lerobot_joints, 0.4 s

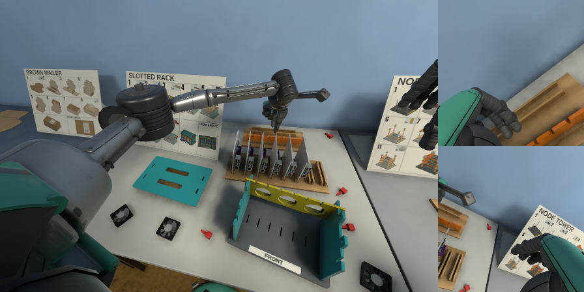R joints 84 41 -46 118 59 -110 58, 480 -130 1113, 0 0 -100, 100 0 0, 96, tips 15 -12 123, 21 106 124, 4 106 125, -13 107 122, -28 104 102. L joints 89 25 -86 73 50 -73 68, 666 108 898, -3 0 -100, -97 -26 3, 16, tips 15 -31 125, 24 -62 126, 6 -62 126, -10 -41 66, -21 -39 59. Torso joints 233. Base. Head 28 37. Camera 137 41 1288, 62 37 -69, 46 -88 -6
{"right_j1.pos": 84.4, "right_j2.pos": 40.8, "right_j3.pos": -46.3, "right_j4.pos": 118.4, "right_j5.pos": 59.3, "right_j6.pos": -110.1, "right_j7.pos": 57.5, "right_grip.pos": 100, "right_thumb_x.pos": 14.9, "right_thumb_y.pos": -12.0, "right_thumb_z.pos": 123.1, "right_index_x.pos": 21.1, "right_index_y.pos": 105.6, "right_index_z.pos": 124.2, "right_middle_x.pos": 3.9, "right_middle_y.pos": 106.3, "right_middle_z.pos": 125.3, "right_ring_x.pos": -12.5, "right_ring_y.pos": 106.7, "right_ring_z.pos": 121.6, "right_little_x.pos": -28.1, "right_little_y.pos": 104.4, "right_little_z.pos": 102.2, "left_j1.pos": 89.5, "left_j2.pos": 24.8, "left_j3.pos": -86.2, "left_j4.pos": 72.6, "left_j5.pos": 49.9, "left_j6.pos": -73.4, "left_j7.pos": 68.0, "left_grip.pos": 17, "left_thumb_x.pos": 14.9, "left_thumb_y.pos": -30.9, "left_thumb_z.pos": 125.0, "left_index_x.pos": 23.9, "left_index_y.pos": -62.1, "left_index_z.pos": 125.5, "left_middle_x.pos": 6.5, "left_middle_y.pos": -61.9, "left_middle_z.pos": 125.7, "left_ring_x.pos": -9.5, "left_ring_y.pos": -40.6, "left_ring_z.pos": 66.3, "left_little_x.pos": -21.2, "left_little_y.pos": -39.3, "left_little_z.pos": 59.5, "t1.pos": 233.1, "forward.pos": 0.0, "left.pos": 0.0, "turn_left.pos": 0.0, "pan.pos": 27.9, "tilt.pos": 36.8}

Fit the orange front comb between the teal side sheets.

{"right_j1.pos": 84.4, "right_j2.pos": 40.8, "right_j3.pos": -46.3, "right_j4.pos": 118.4, "right_j5.pos": 59.4, "right_j6.pos": -110.1, "right_j7.pos": 57.5, "right_grip.pos": 100, "right_thumb_x.pos": 14.9, "right_thumb_y.pos": -12.0, "right_thumb_z.pos": 123.1, "right_index_x.pos": 21.1, "right_index_y.pos": 105.6, "right_index_z.pos": 124.3, "right_middle_x.pos": 3.9, "right_middle_y.pos": 106.3, "right_middle_z.pos": 125.3, "right_ring_x.pos": -12.6, "right_ring_y.pos": 106.7, "right_ring_z.pos": 121.6, "right_little_x.pos": -28.2, "right_little_y.pos": 104.3, "right_little_z.pos": 102.2, "left_j1.pos": 87.2, "left_j2.pos": 24.3, "left_j3.pos": -87.1, "left_j4.pos": 71.9, "left_j5.pos": 47.5, "left_j6.pos": -71.3, "left_j7.pos": 69.8, "left_grip.pos": 17, "left_thumb_x.pos": 15.0, "left_thumb_y.pos": -31.4, "left_thumb_z.pos": 124.9, "left_index_x.pos": 23.2, "left_index_y.pos": -61.9, "left_index_z.pos": 125.5, "left_middle_x.pos": 6.5, "left_middle_y.pos": -61.9, "left_middle_z.pos": 125.6, "left_ring_x.pos": -9.5, "left_ring_y.pos": -40.5, "left_ring_z.pos": 66.3, "left_little_x.pos": -21.0, "left_little_y.pos": -39.4, "left_little_z.pos": 59.5, "t1.pos": 233.1, "forward.pos": 0.1, "left.pos": 0.1, "turn_left.pos": 0.0, "pan.pos": 27.9, "tilt.pos": 36.8}
